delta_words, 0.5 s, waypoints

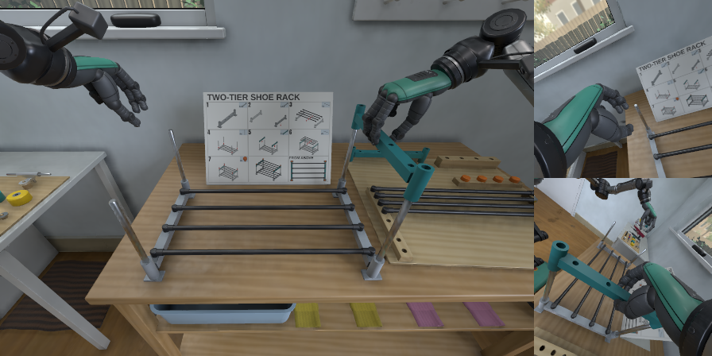R 231 202 405, -22 98 -1, -98 -22 -2, 17, tips 16 30 124, 24 62 125, 6 63 125, -10 43 56, -22 42 51. L -261 159 433, 21 92 32, 17 29 -94, 30, tips 15 -24 125, 24 -69 126, 6 -69 126, -10 -40 66, -21 -39 59. Base. Head 0 27. Camera 471, 0 60 80, 100 0 0

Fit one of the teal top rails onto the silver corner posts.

R down 8 away 1 close 15t502519494i498490497m500493497r500499500l501500500 L right 0 open 1t500500500i500500500m500501500r500499499l500500500 B500500500
